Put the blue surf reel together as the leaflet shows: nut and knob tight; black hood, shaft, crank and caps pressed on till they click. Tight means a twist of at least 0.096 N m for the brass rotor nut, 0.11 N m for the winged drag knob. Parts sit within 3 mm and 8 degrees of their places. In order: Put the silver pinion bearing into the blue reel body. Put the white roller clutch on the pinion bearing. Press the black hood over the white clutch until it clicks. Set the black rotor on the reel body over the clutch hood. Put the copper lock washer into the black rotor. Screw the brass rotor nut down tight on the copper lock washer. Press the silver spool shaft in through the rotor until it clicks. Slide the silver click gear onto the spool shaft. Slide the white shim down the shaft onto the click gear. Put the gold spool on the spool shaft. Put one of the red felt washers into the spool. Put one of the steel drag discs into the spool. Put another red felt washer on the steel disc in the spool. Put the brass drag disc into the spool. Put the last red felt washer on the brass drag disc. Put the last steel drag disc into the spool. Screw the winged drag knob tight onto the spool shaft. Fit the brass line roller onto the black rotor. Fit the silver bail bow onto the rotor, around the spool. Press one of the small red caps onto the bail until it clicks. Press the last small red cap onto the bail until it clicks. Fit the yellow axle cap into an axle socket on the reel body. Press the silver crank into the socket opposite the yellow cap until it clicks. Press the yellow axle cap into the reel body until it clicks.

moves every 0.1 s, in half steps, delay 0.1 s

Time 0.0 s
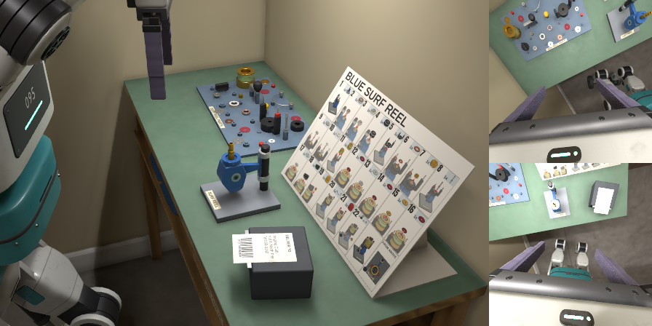C534 R467603466500600500502500400128e440552398 L451611567500600500503500400128e377558570

hold
R500494500 L500494500
R500480500e500482500 L500480500e500482500
R500466500e500464500 L500464500e500464500
R500458500e500458500 L500458500e500456500
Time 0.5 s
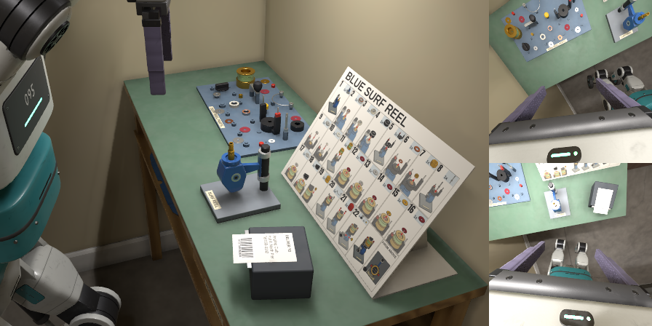C534 R467599466500600500502500400128e440548398 L451606567500600500503500400128e377554570

R500458500e500460500 L500460500e500458500
R500466500e502460498 L500466500e498462502
R500480500e502474498 L500480500e498476502
hold
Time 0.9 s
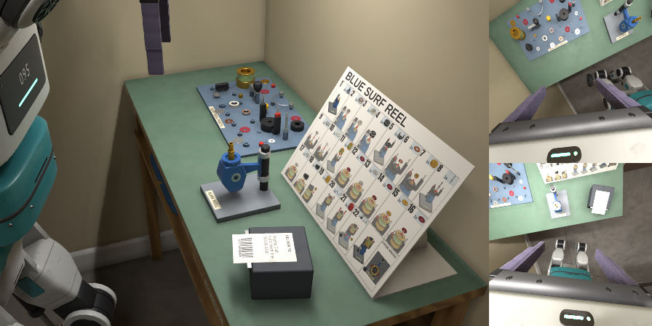C534 R467592466500600500502500400128e440541398 L451599567500600500503500400128e377547570

hold
hold
hold
hold
B500500504
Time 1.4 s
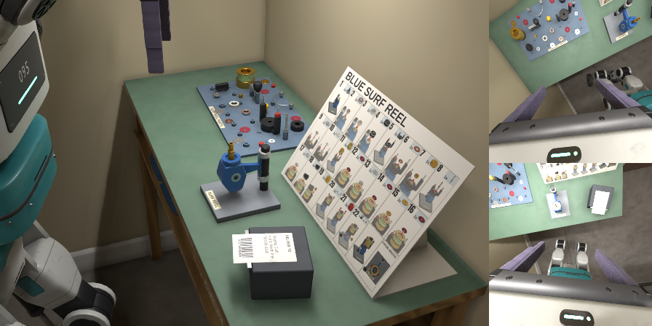C534 R467591466500600500502500400128e440540398 L451599567500600500503500400128e377546570

B500500515
B500500529
R498500502 L498500502 B500500542
L496500503 B500500553
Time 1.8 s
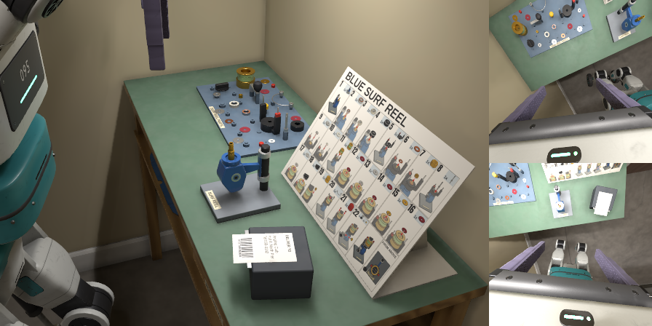C534 R466591472500600500509500400128e445540403 L444599571500600500509500400128e368546570

B500500562
B500500568
B500500570
B500500570
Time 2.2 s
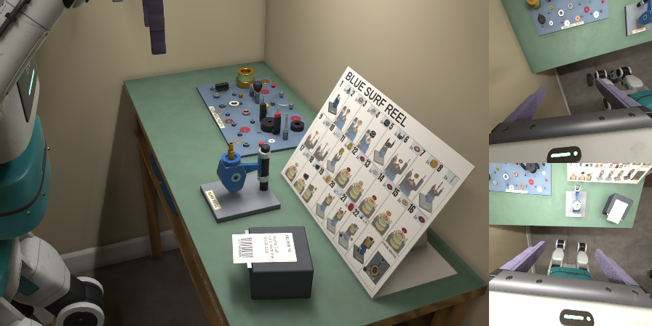C534 R461591487500600500525500403128e451540415 L422599582500600500526500403128e350546568

R500500500 B500500567
B500500561
B500500552
B500500541
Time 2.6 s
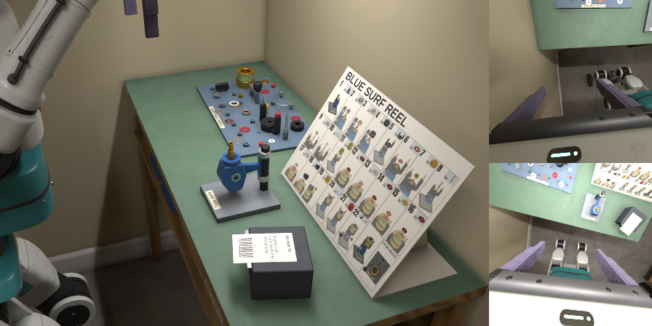C534 R451591506500600500547500412128e458540434 L392599589500600500547500412128e322546558

B500500528
L502500500 B500500514
R502500498 L504500499 B505500504
B517500500
